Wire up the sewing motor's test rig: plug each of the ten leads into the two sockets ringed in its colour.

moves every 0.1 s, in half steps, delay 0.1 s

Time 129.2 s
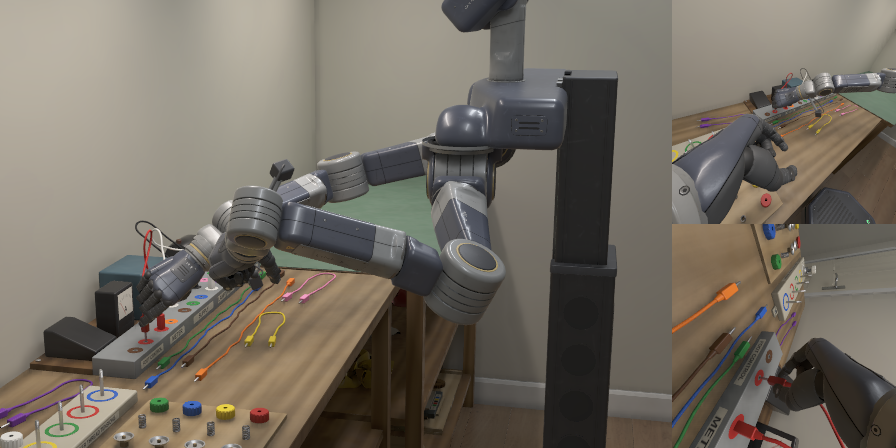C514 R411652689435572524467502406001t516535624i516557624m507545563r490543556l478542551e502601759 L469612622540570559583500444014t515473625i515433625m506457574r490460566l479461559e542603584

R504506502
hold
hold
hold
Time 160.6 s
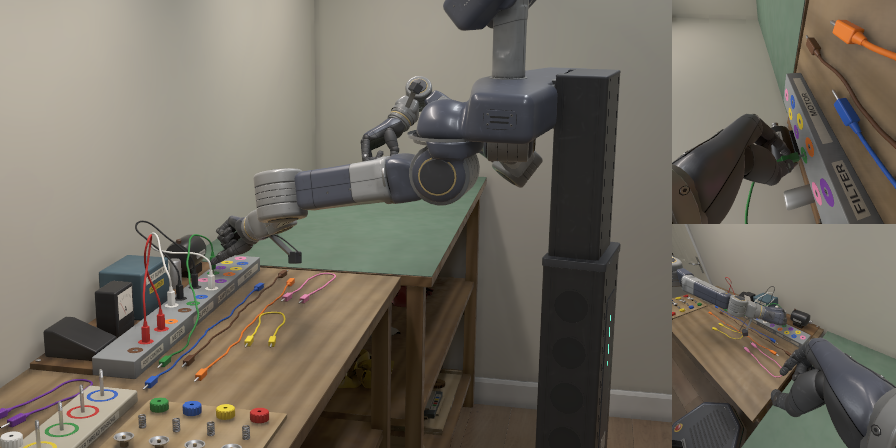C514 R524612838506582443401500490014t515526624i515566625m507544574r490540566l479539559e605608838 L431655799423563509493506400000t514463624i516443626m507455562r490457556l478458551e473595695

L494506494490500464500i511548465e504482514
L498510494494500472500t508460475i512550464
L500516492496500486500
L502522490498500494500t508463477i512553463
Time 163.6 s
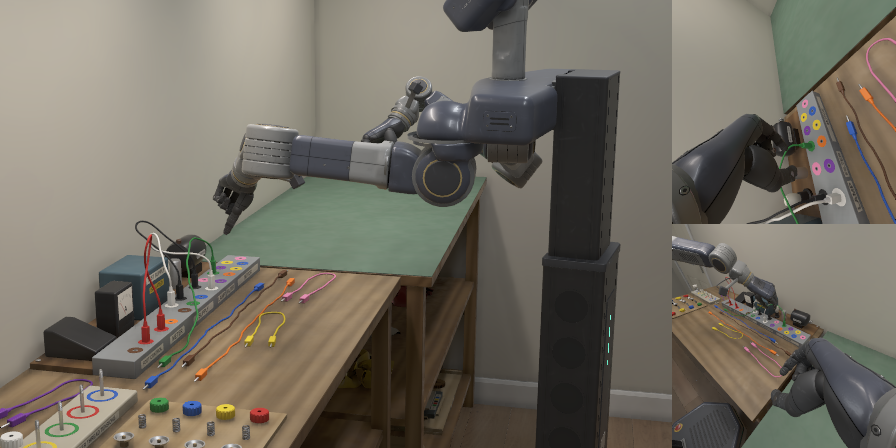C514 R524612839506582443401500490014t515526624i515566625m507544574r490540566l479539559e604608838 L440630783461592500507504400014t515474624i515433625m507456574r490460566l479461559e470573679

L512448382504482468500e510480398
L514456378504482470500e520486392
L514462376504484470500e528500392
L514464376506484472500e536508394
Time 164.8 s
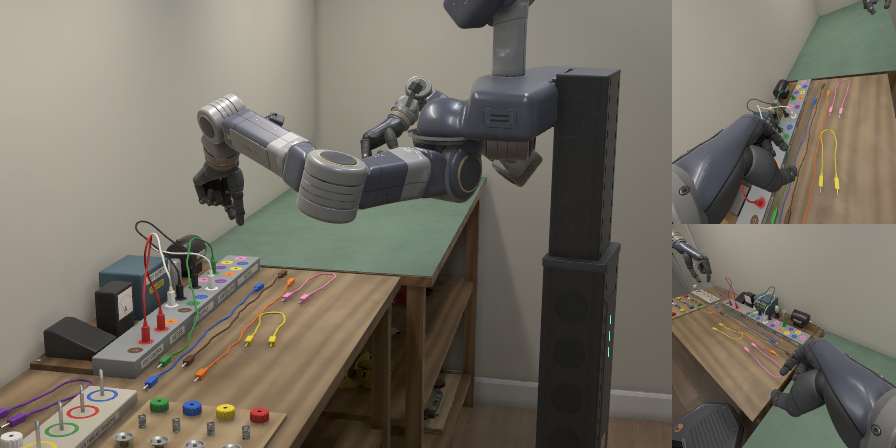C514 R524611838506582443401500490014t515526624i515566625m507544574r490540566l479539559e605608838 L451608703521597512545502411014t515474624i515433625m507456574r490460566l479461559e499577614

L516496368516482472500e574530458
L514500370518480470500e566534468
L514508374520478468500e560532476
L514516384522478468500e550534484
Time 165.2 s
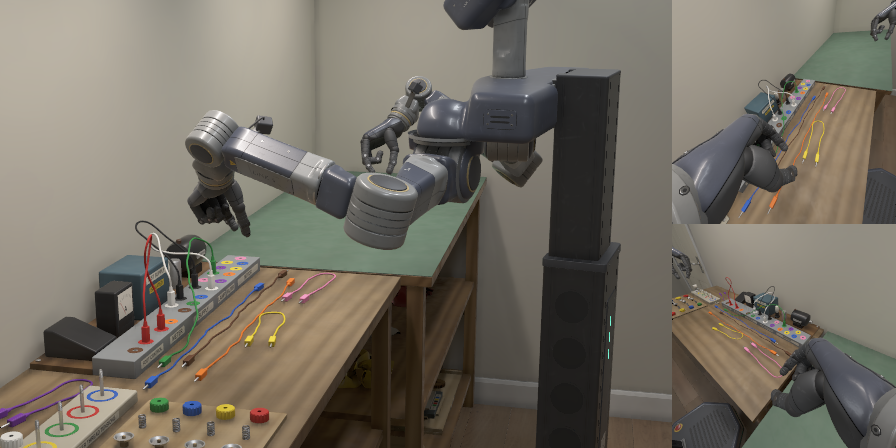C514 R524612838506582443401500490014t515526624i515566625m507544574r490540566l479539559e604608838 L455607675537588528558501418014t515474624i515433625m507456574r490460566l479461559e515584604

L510522408522478472500e540532490
L508522436520482478500
L506514464512490486500
L502506486504496494500
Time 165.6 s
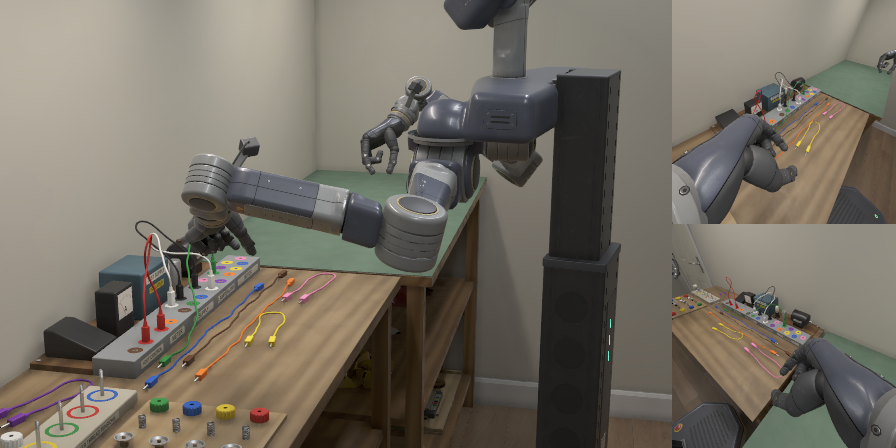C514 R524611838506582443401500490014t515526624i515566625m507544574r490540566l479539559e604608838 L458610657547575546569501428014t515474624i515433625m507456574r490460566l479461559e525591602

hold
L502500500
hold
hold
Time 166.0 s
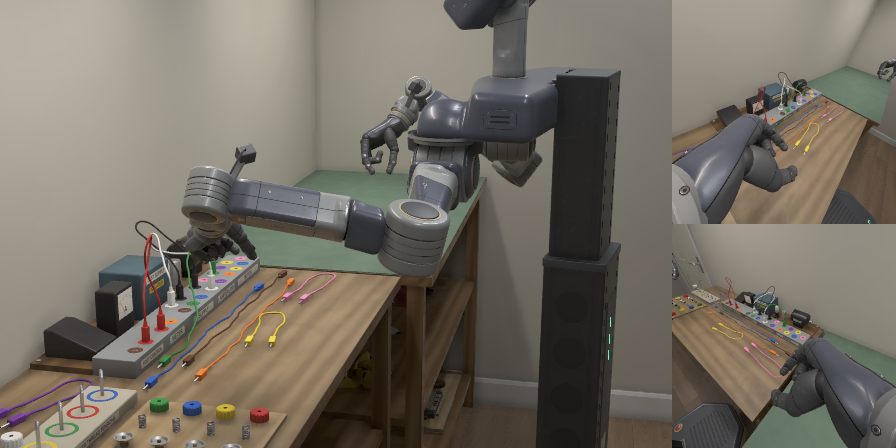C514 R524612838506582443401500490014t515526624i515566625m507544574r490540566l479539559e604608838 L458611654549571551572500430014t515474624i515433625m507456574r490460566l479461559e525592602

hold
hold
hold
L502500502
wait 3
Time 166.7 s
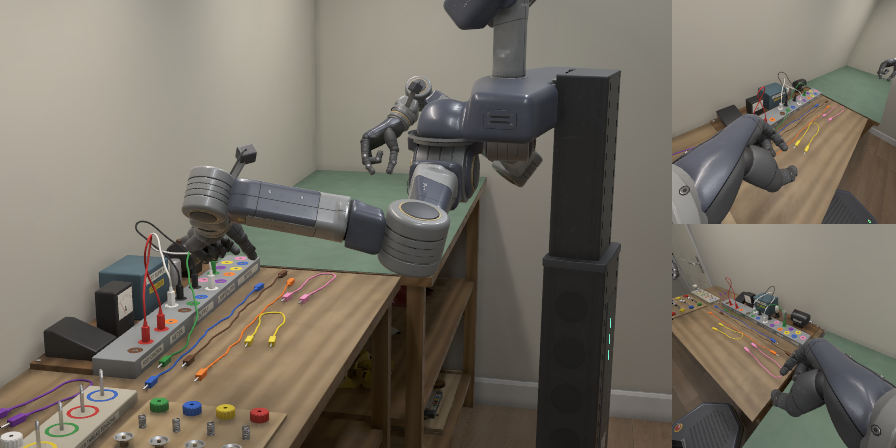C514 R524611838506582443401500490014t515526624i515566625m507544574r490540566l479539559e604608838 L458611654549571551572500430014t515474624i515433625m507456574r490460566l479461559e525592602

B499504500
B497516500
B495528500
B495532500
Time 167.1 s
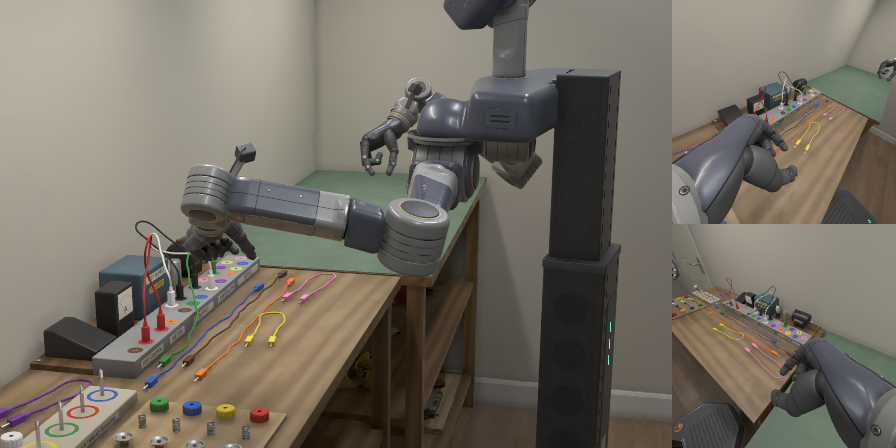C514 R524612837506582442401500490014t515526624i515566625m507544574r490540566l479539559e604608835 L458611653549571550572500430014t515474624i515433625m507456574r490460566l479461559e525592599

L498504486 B496524500
B498510500
hold
hold
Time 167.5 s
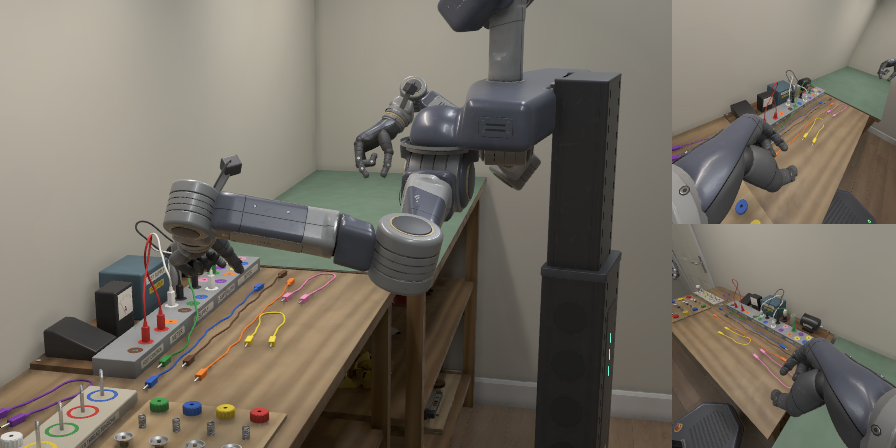C514 R520611823506582444401500490014t515526624i515566625m507544574r490540566l479539559e601608825 L454612639549570551572501430014t515474624i515433625m507456574r490460566l479461559e522592589

hold
hold
hold
hold
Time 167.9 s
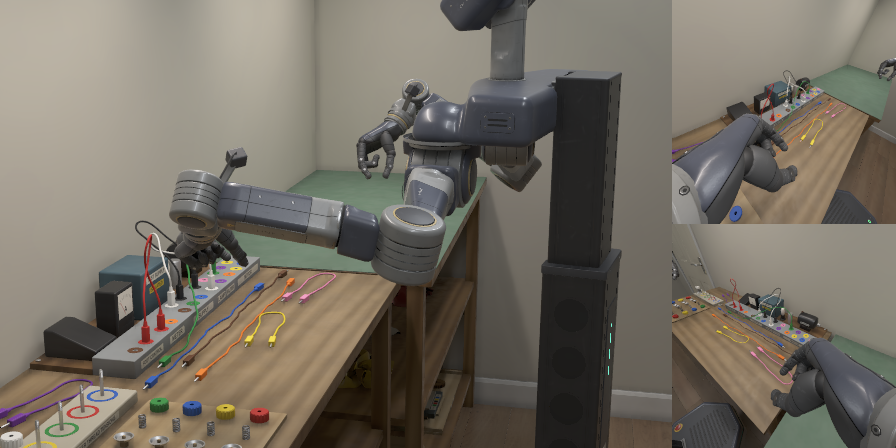C514 R521612827506582443401500490014t515526624i515566625m507544574r490540566l479539559e601608826 L456611643549571550572500430014t515474624i515433625m507456574r490460566l479461559e522592590

hold
hold
hold
R500502498
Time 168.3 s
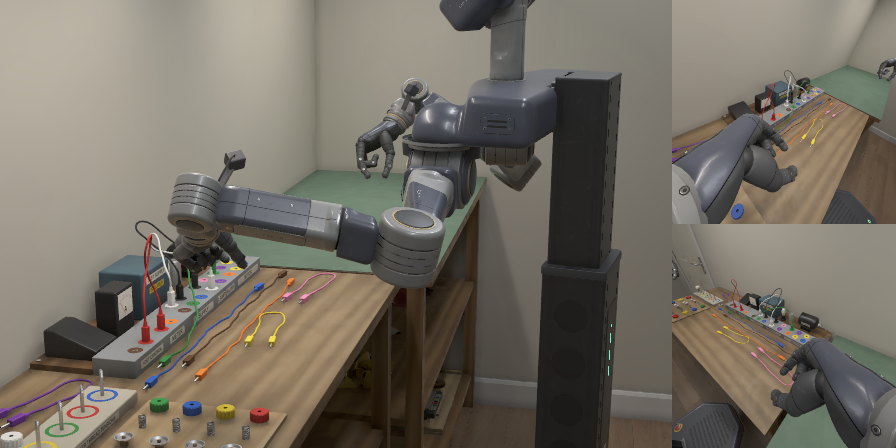C514 R521612826506582443401500490014t515526624i515566625m507544574r490540566l479539559e601608826 L455611642549571551572500430014t515474624i515433625m507456574r490460566l479461559e522592590

R496508492500502500500
R482530478498508500500
R464550462498516500500
R444564444498518500500
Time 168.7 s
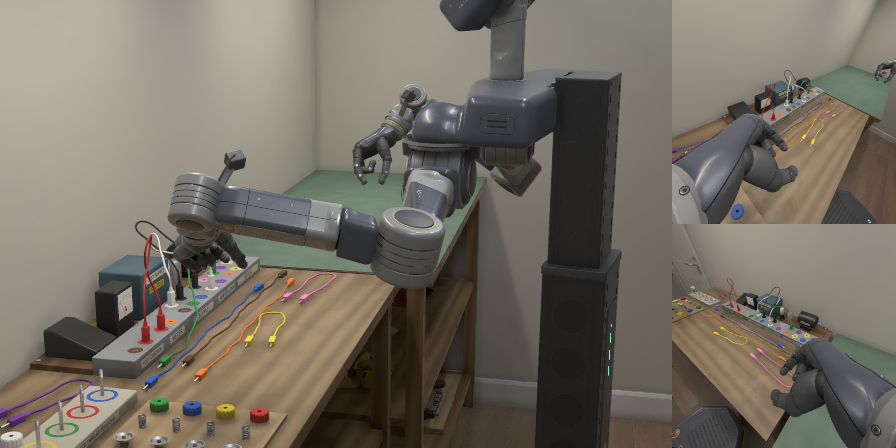C514 R518616823503581442400500494014t515526624i515566625m507544574r490540566l479539559e601611825 L455611642549571551572500430014t515474624i515433625m507456574r490460566l479461559e522592590

R430568430496520500500e488552474
R422566422496520500500e482548476
R418562418498518502500e472544478
R416562416498518502500e464540478
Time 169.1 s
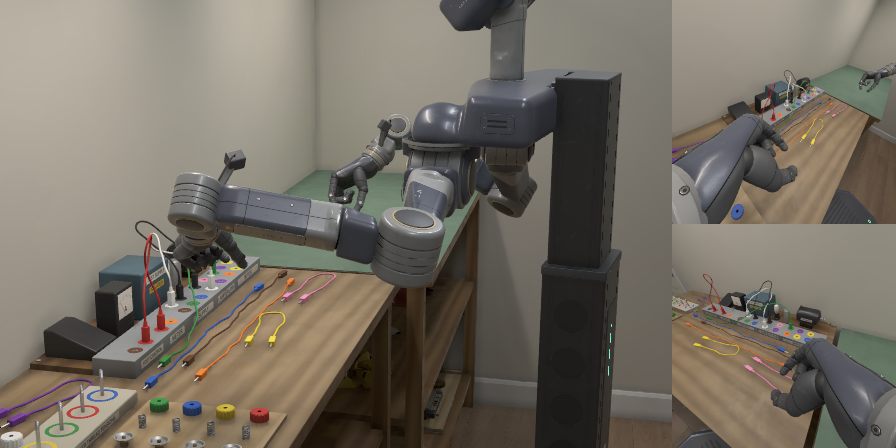C514 R501631807495580440400500509014t515526624i515566625m507544574r490540566l479539559e599622819 L455611642549571551572500430014t515474624i515433625m507456574r490460566l479461559e522592590

R418562418496518502500e460538478
R420566420496520502500
R424570426498520502500
R438574438498520502500
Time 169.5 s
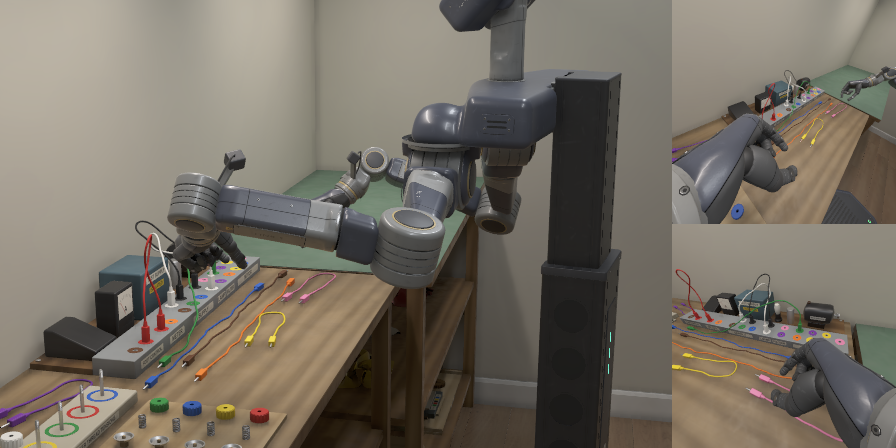C514 R482645789486578439402500522014t515526624i515566625m507544574r490540566l479539559e590631814 L455611642549571551572500430014t515474624i515433625m507456574r490460566l479461559e522592590

R454576454498518500500
R476564474498512500500e492524472
R492546490500506502500
R500526500
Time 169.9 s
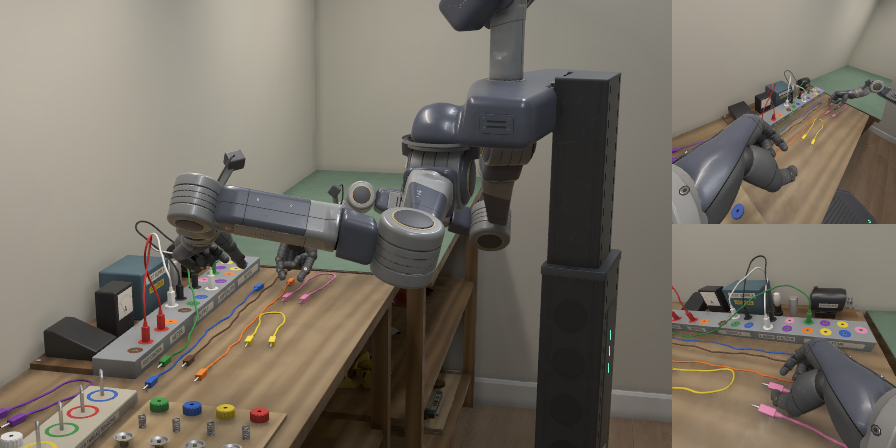C514 R473660780480577439405500532014t515526624i515566625m507544574r490540566l479539559e585638807 L455611642549571551572500430014t515474624i515433625m507456574r490460566l479461559e522592590

R502512502
hold
hold
hold
hold
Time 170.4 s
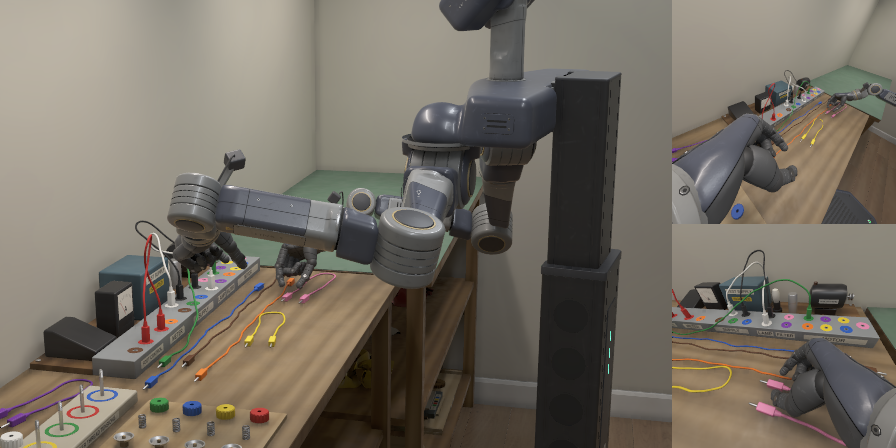C514 R473663780479577440405500533014t515526624i515566625m507544574r490540566l479539559e586640805 L455611642549571551572500430014t515474624i515433625m507456574r490460566l479461559e522592590

hold
R502500500
R500504498498500500500t500502500i500499500
R496512494496502500500t500505499i500494499
R492520492t500502500i500499500
R496522494498500500500t500504499i500495499
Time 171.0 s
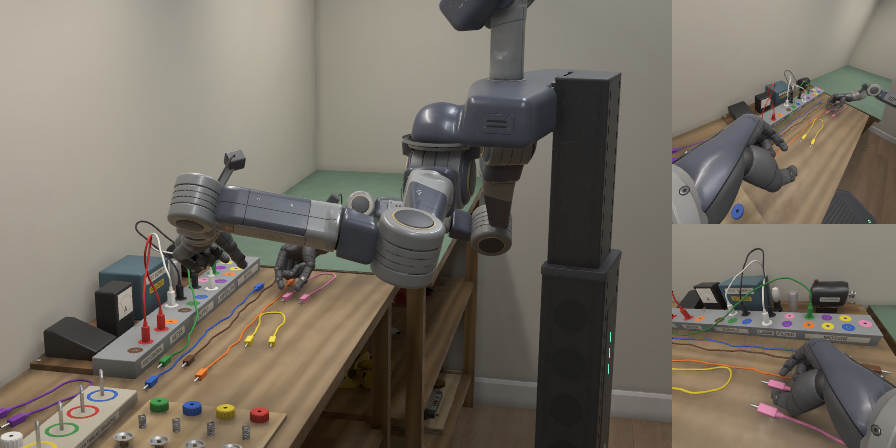C514 R472664779478576439406500534009t515529624i516563625m507544574r490540566l479539559e585640804 L455611642549571551572500430014t515474624i515433625m507456574r490460566l479461559e522592590

R500520498t501511497i502489496m500500497r500500497l500501498
R502514502t500501500i500498500m499500500r499500500l501500500
R502506502t499496502i499506502m500500501r500500501l500500501
Rt499494502i498508502m500500502
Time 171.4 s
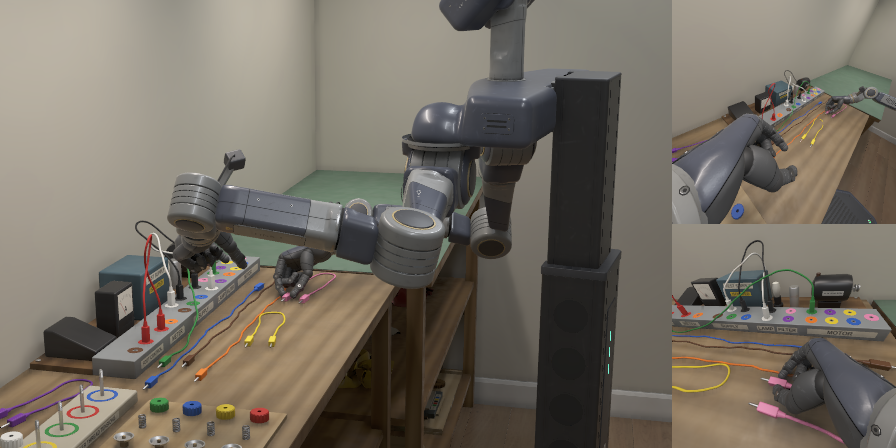C514 R471668779479576438406501533004t516533623i516559624m506543573r490540565l479539559e585642803 L455611642549571551572500430014t515474624i515433625m507456574r490460566l479461559e522592590

Rt499495502
Rt499502501i500497501
Rt499505500i500496500
Rt499507500i501495500
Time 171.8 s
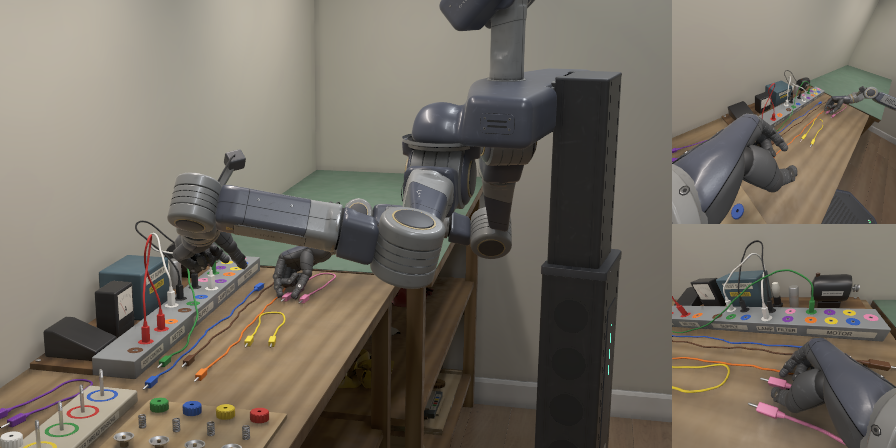C514 R471668779478576438406500533008t516530625i515563626m506544574r490540566l478539560e585642803 L455611642549571551572500430014t515474624i515433625m507456574r490460566l479461559e522592590

Rt499507499i501493499
Rt499506499
R502502500t499506498i500495499
Rt500517494i502485494m500500497r500500498l501500498
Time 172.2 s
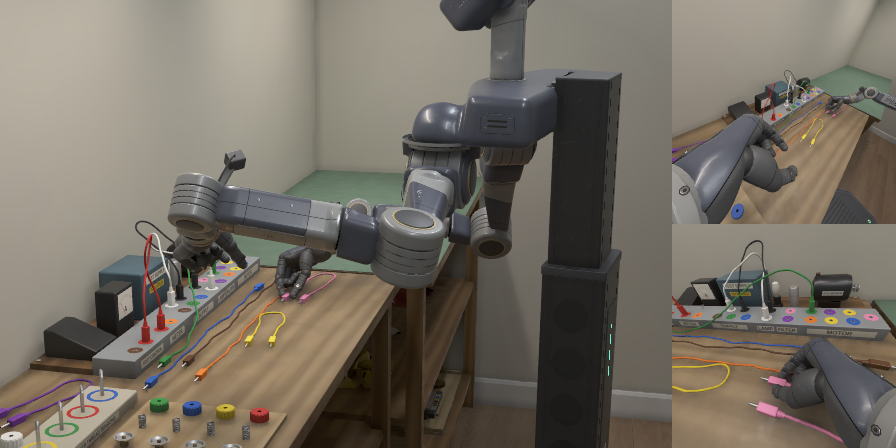C514 R471668779479576438406500533002t516534625i516558626m506544574r490540566l478539560e585642803 L455611642549571551572500430014t515474624i515433625m507456574r490460566l479461559e522592590

Rt502527488i505476488r500500497
Rt503530486i506472485m500500497l501500497
Rm500500497r500500497l501500497
Rt502529487i505473486m500500497r500500497
Rm500500497r500500497l500500498
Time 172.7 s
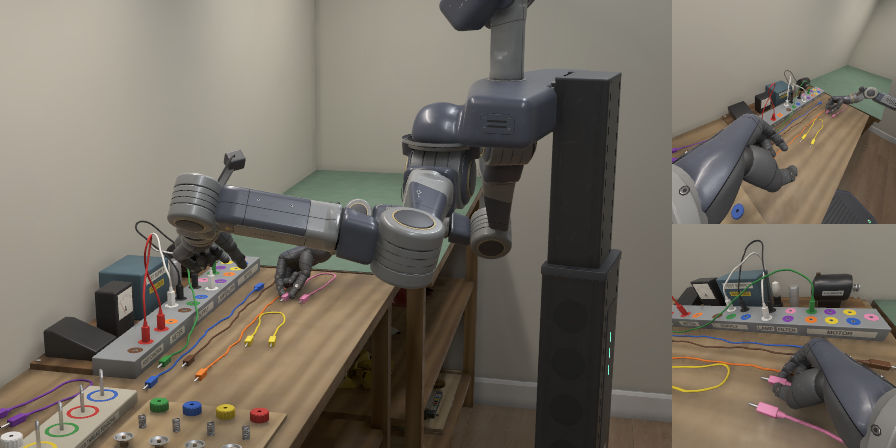C514 R471668779479576438406500533000t517537624i516557625m506544571r490540563l479539557e585642802 L455611642549571551572500430014t515474624i515433625m507456574r490460566l479461559e522592590

Rm500500497r500500497l500500498
Rt501526489i504475488m500500497l500500498
Rt502528487i505472486m500500497r500501497l500501498
Rm500500497l500501498
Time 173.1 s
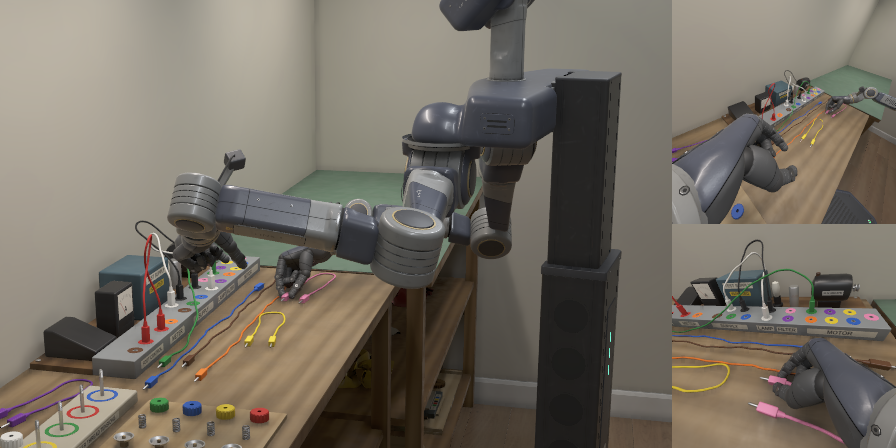C514 R471668779479576438406500533000t517537624i517558625m507544567r490540560l479539554e585642802 L455611642549571551572500430014t515474624i515433625m507456574r490460566l479461559e522592590

Rm500500497
Rm500501498r499501498l500501499
hold
R502494500
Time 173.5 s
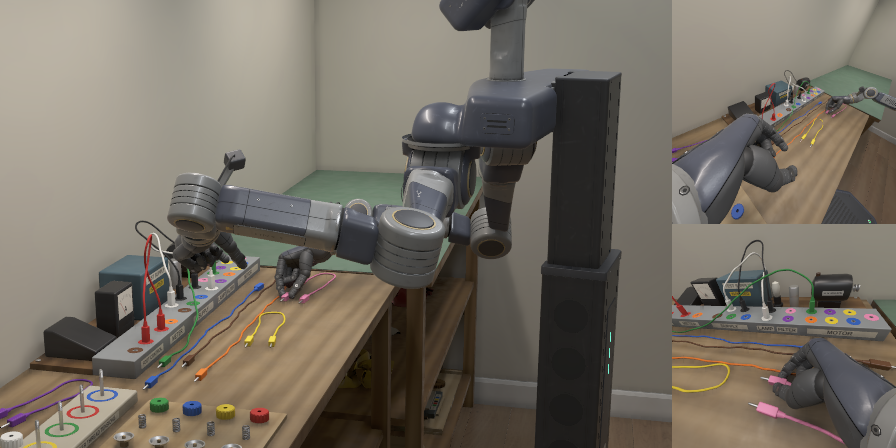C514 R471668779478576438406500533000t517537624i516557625m507545563r490541557l478541552e585642802 L455611642549571551572500430014t515474624i515433625m507456574r490460566l479461559e522592590

R502478500504498500500m500500499r500502499l500501499
R502462500508492498500t502525489i505475488
R500450498516482496500t501517494i503483493e470458548
R496442494526472494500t500513496i502487495e454440560
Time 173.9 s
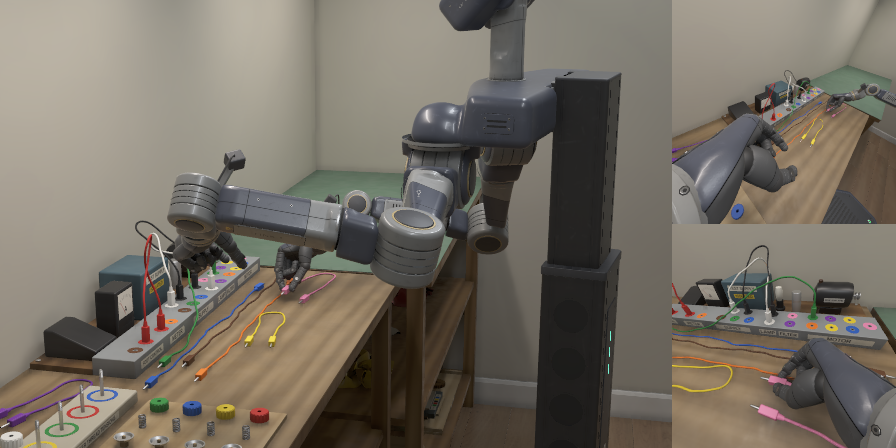C514 R471663779482579441404500529000t516537624i516558625m507545563r490543556l478542551e583640805 L455611642549571551572500430014t515474624i515433625m507456574r490460566l479461559e522592590

R494442494532466494500e444434558
R492448492536464496500e440432548
R488454492538462500500t501514495
R486458494538462502500
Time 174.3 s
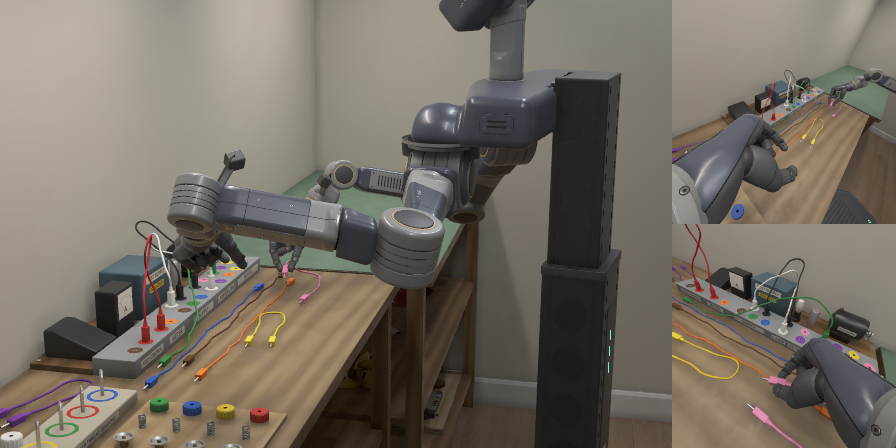C514 R470653778497590457400500507000t516536625i516558625m507545562r490543556l478542551e572626817 L455611642549571551572500430014t515474624i515433625m507456574r490460566l479461559e522592590

R482464496536462504500
R478466496536462506500
R470470498536462510500
R464476500536462512500
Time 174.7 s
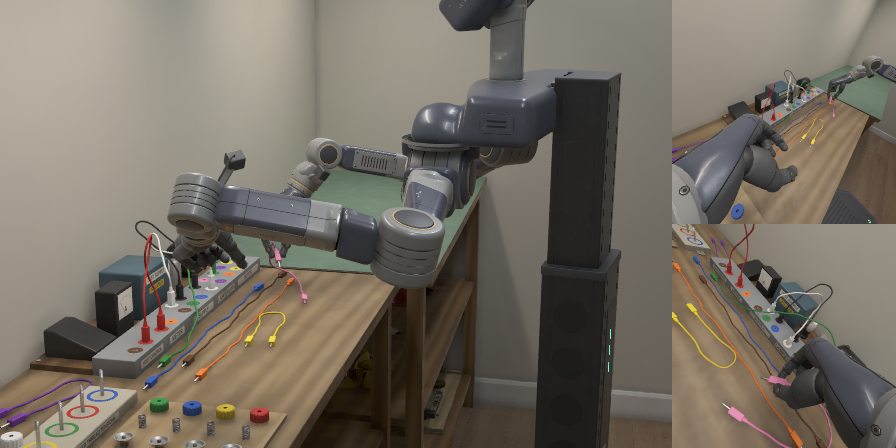C514 R465644778502599489404499474000t516536624i516558625m507545562r490543556l478542551e560613821 L455611642549571551572500430014t515474624i515433625m507456574r490460566l479461559e522592590

R460480502534464516500t502516495i503485495e458460498
R454484504534464518500t502519493i503482493
R450488508532462520500t502521492i504480492
R446492510530462524500t502524490i504476489
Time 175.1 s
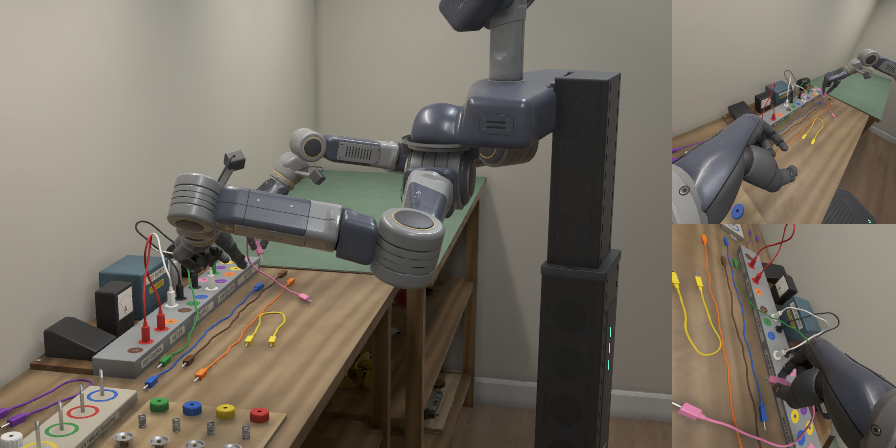C514 R456641779492599512413499450000t516537624i516558625m507545562r490543556l478542551e550605820 L455611642549571551572500430014t515474624i515433625m507456574r490460566l479461559e522592590

R444496512528464526500t503526488i504474487
R444500514528464528500t505528487i500471485
R446506514526462530500t507528487i503472485e486506488
R448510514524462530500i505472486
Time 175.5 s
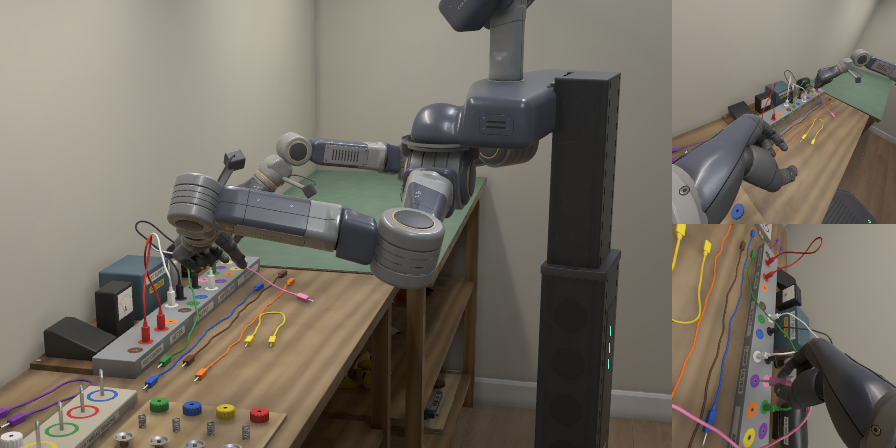C514 R440639782465589529434498425000t514537624i516557625m507545562r490543556l478542551e545604818 L455611642549571551572500430014t515474624i515433625m507456574r490460566l479461559e523592590

R454514516522464532500
R462518514518464534500
R472526512514468530500
R482532510510474524500t504522492i503479491
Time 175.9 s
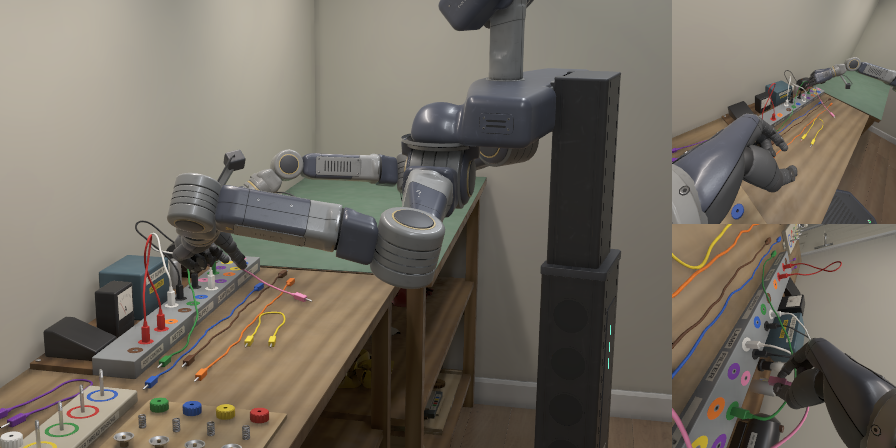C514 R429643785438573527457497410000t516537624i517557625m507545562r490543556l478542551e544609815 L455611642549571551572500430014t515474624i515433625m507456574r490460566l479461559e523592590

R492534506506484516500t503513496i501487495
R500532504504492508500
R502520500
R502508500
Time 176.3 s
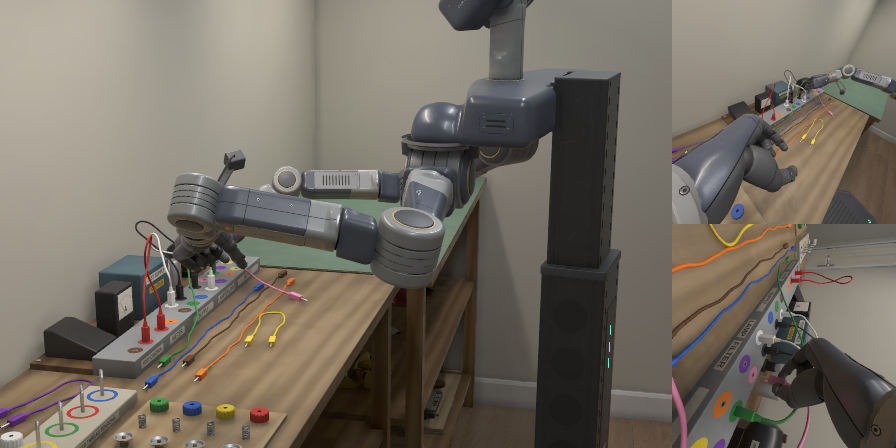C514 R426650786428566523467498406000t518536625i516558625m507545562r490543556l478542551e545617811 L455611642549571551572500430014t515474624i515433625m507456574r490460566l479461559e523592590

hold
hold
hold
hold
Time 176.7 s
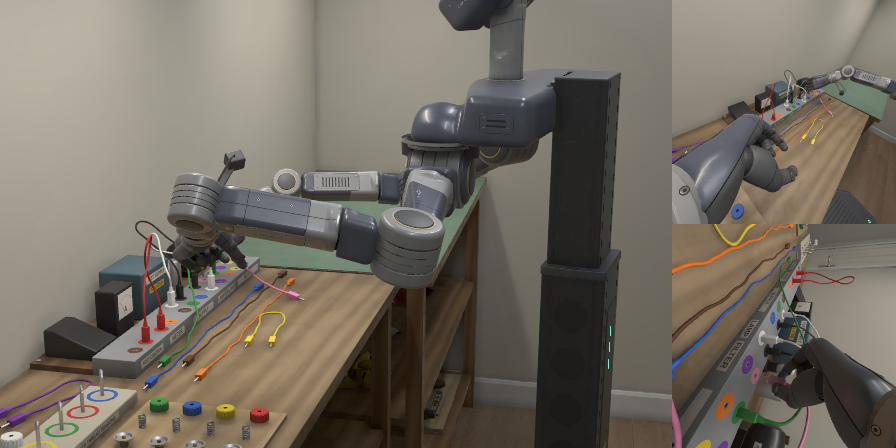C514 R426651786428566523467498406000t518536625i516558625m507545562r490543556l478542551e545618810 L455611642549571551572500430014t515474624i515433625m507456574r490460566l479461559e523592590

hold
hold
hold
hold
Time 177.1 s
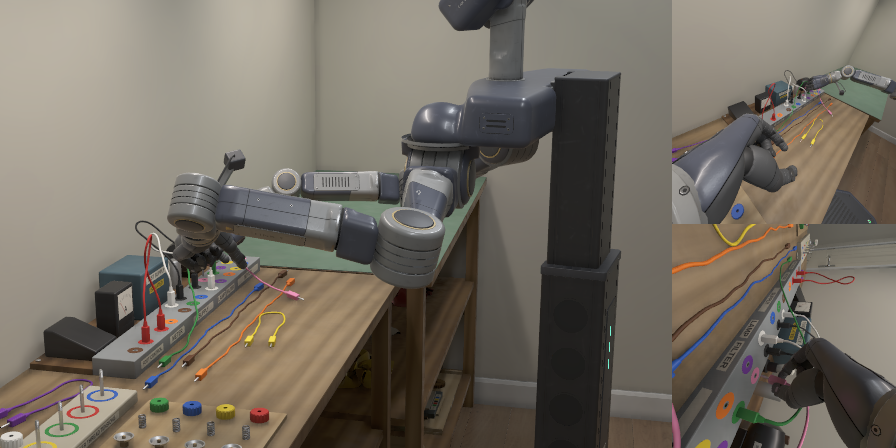C514 R426650786428566523467498406000t518536625i516558625m507545562r490543556l478542551e545618810 L455611642549571551572500430014t515474624i515433625m507456574r490460566l479461559e523592590

R504502498506500502500
R504504498510500504500
R504506498512500506500t500514495
R504506498512500506500
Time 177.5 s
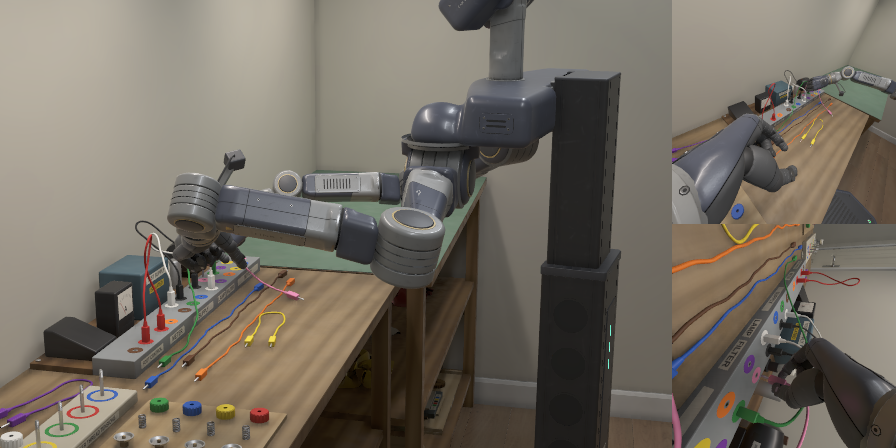C514 R426651786427563526467502406000t518536625i516558625m507545562r490543556l478542551e546618811 L455611642549571551572500430014t515474624i515433625m507456574r490460566l479461559e523592590

R504506498e502498504
R504506500
R502506502
R504510500
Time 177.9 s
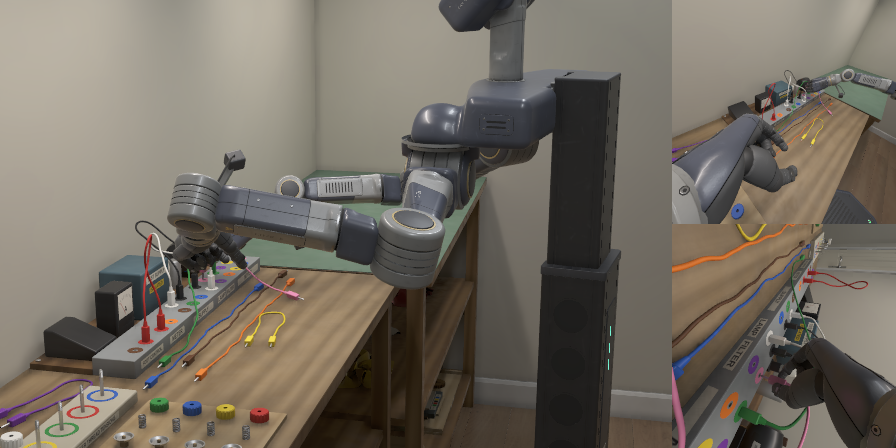C514 R426653786426560529467505406000t517536625i516558625m507545562r490543556l478542551e546618811 L455611642549571551572500430014t515474624i515433625m507456574r490460566l479461559e523593590

R504508500
Rt501517494i503484494
Rt502519493i504481492
Rt502522491i504478490
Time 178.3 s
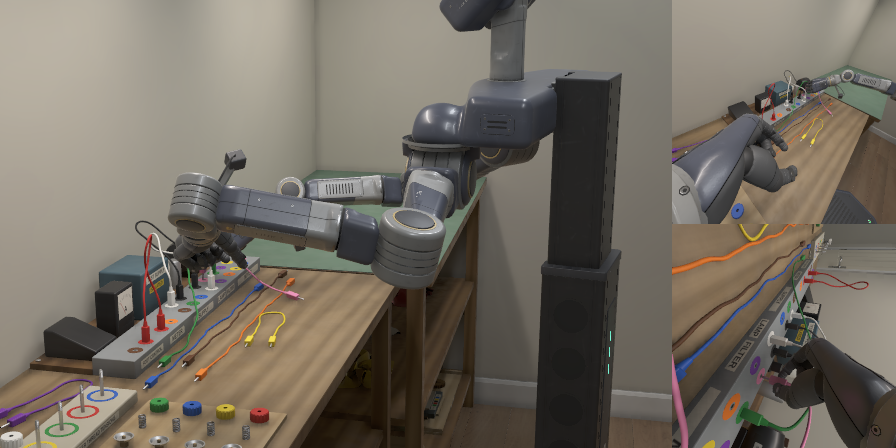C514 R427653785426560529467505406000t516536624i516558625m507545562r490543556l478542551e547619811 L455611642549571551572500430014t515474624i515433625m507456574r490460566l479461559e523592590

Rt503525489i504475488
Rt504527488i502473486
Rt507528487i504472485
Ri505472486
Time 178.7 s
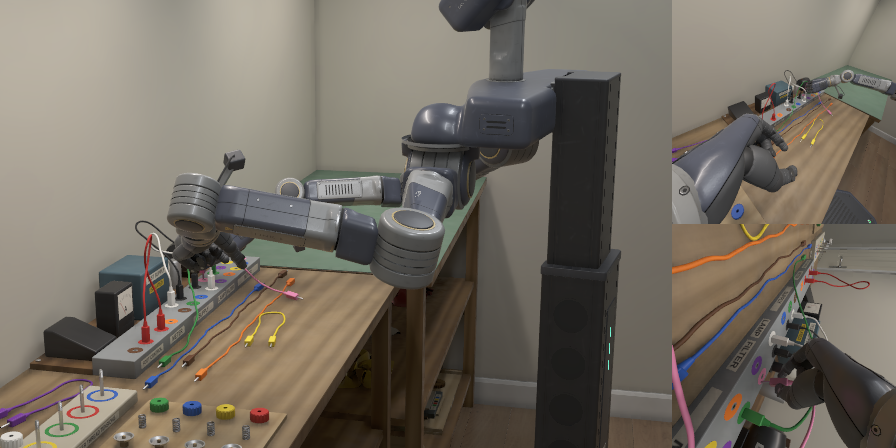C514 R426654786426560529467505406000t513537624i517557625m507545562r490543556l478542551e546619811 L455611642549571551572500430014t515474624i515433625m507456574r490460566l479461559e522592590

hold
R502500500
hold
R502498500
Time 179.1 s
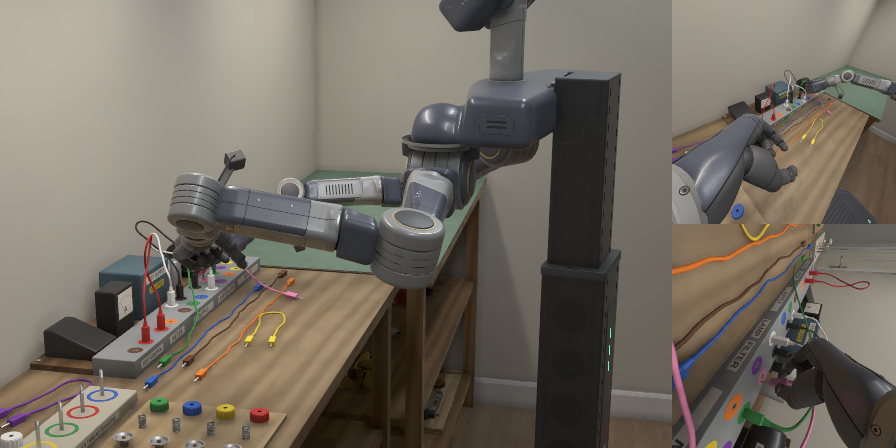C514 R426654786426560529467505406000t513537624i516557625m507545562r490543556l478542551e546619811 L455611642549571551572500430014t515474624i515433625m507456574r490460566l479461559e522592590

R502494502t509528487i505473486
R502488504t509525489i505476489
R502486504500500502500t507517494i502483493
R502490502t503513496i502487496
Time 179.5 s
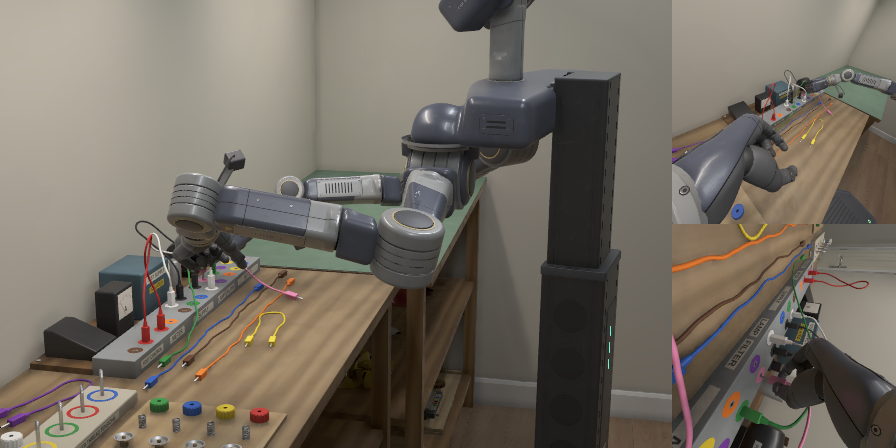C514 R426653786426560529467505406000t519537624i516557625m507545562r490543556l478542551e546619811 L455611642549571551572500430014t515474624i515433625m507456574r490460566l479461559e522592590

R502494502t499513496
Ri502487495
Rt498513496
hold
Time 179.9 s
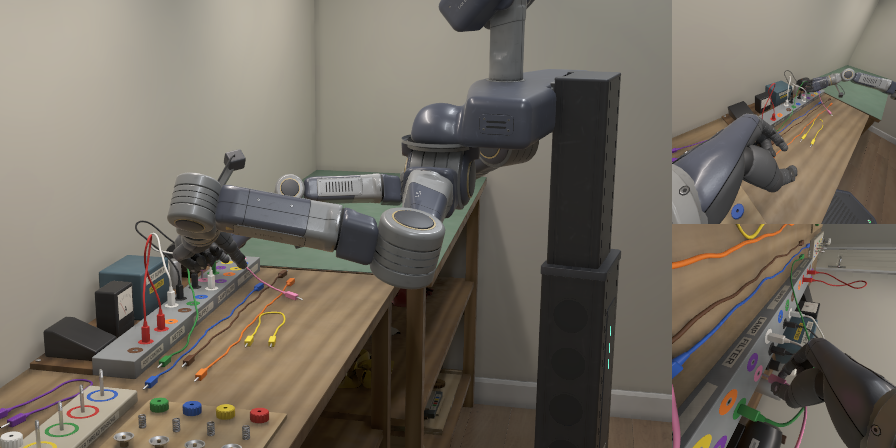C514 R426652786426560529467505406000t520536625i516558625m507545562r490543556l478542551e546618811 L455611642549571551572500430014t515474624i515433625m507456574r490460566l479461559e523592590

hold
hold
R506498502
R510498502
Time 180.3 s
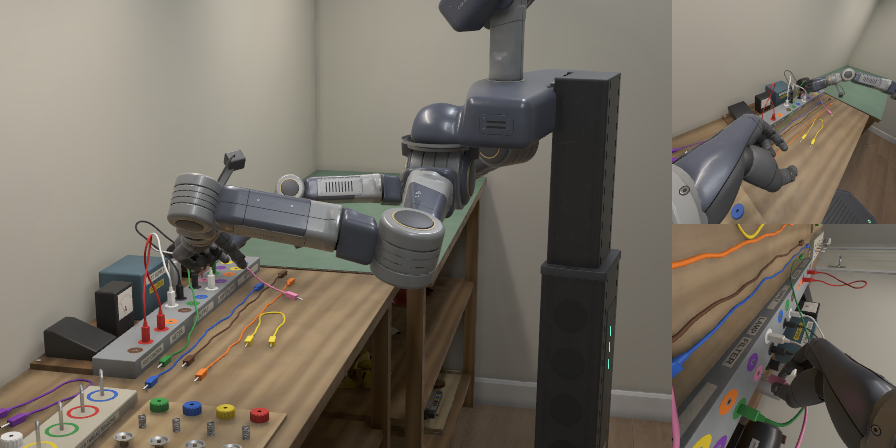C514 R426652786425560529467505406000t519536625i516558625m507545562r490543556l478542551e546618811 L455611642549571551572500430014t515474624i515433625m507456574r490460566l479461559e523592590

R510498502
R508500502
R506502502t498514495
R504504500
